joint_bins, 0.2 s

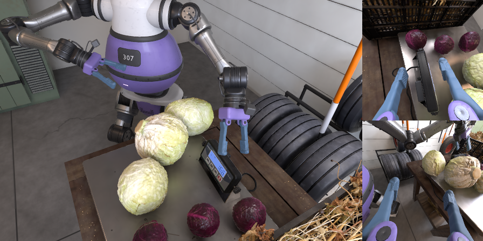R joints 79 35 -87 114 -63 32 -35, 384 63 222, -13 90 -41, 99 10 -8, 100. L joints 34 44 2 91 -147 85 43, 603 547 197, 65 19 -74, 61 -72 34, 72. Torso joints 202. Camera 1106 522 739, -71 -20 -67, -29 96 2

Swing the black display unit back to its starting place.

128 128 128 128 128 128 128 255 124 125 125 124 125 120 129 155 128
